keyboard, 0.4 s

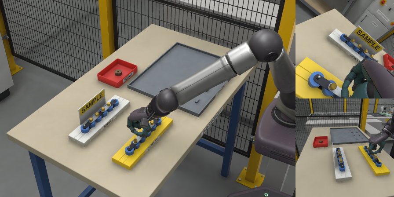R -34 1063 1097, 0 100 0, -83 0 55, 0, tips 17 39 106, 19 50 108, 7 44 66, -10 42 59, -21 41 54. Camera 1125, 0 63 78, 100 0 0

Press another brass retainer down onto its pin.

> d6 f10 w10
